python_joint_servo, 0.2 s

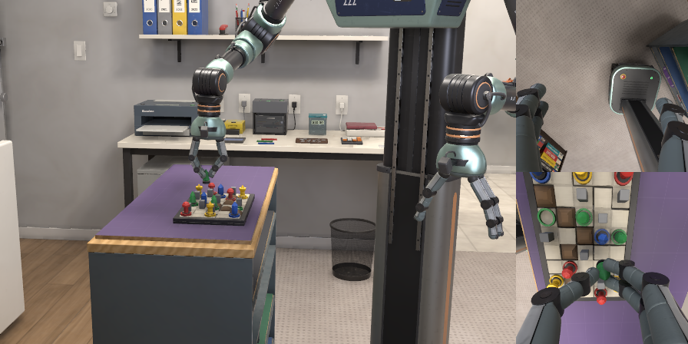R joints -36 51 115 39 -70 70, 261 -412 109, 3 -2 -100, 66 -75 4, 3, tips 0 -11 145, 12 9 147, -12 10 147. L joints -21 19 119 18 -96 99, 302 299 129, 0 0 -100, 0 -100 0, 126, tips 0 75 145, 12 -74 147, -12 -74 147. Torso joints 945. Base. Camera 1390 787 464, -73 -66 -21, -67 74 1
right.servo_j([-0.634, 0.884, 2.001, 0.684, -1.222, 1.215])
right.gripper.move(0.003)
right.move_thumb(0.000, -0.011, 0.145)
right.move_index(0.012, 0.009, 0.147)
right.move_middle(-0.012, 0.010, 0.147)
left.servo_j([-0.373, 0.329, 2.080, 0.307, -1.684, 1.730])
left.gripper.move(0.126)
left.move_thumb(0.000, 0.075, 0.145)
left.move_index(0.012, -0.074, 0.147)
left.move_middle(-0.012, -0.074, 0.147)
torso.move(0.945)
base.move(0.000, 0.000, 0.000)

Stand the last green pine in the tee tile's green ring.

right.servo_j([-0.576, 0.599, 2.087, 0.468, -1.415, 1.055])
right.gripper.move(0.000)
right.move_thumb(0.000, -0.007, 0.144)
right.move_index(0.012, 0.006, 0.145)
right.move_middle(-0.012, 0.006, 0.146)
left.servo_j([-0.373, 0.330, 2.079, 0.308, -1.683, 1.731])
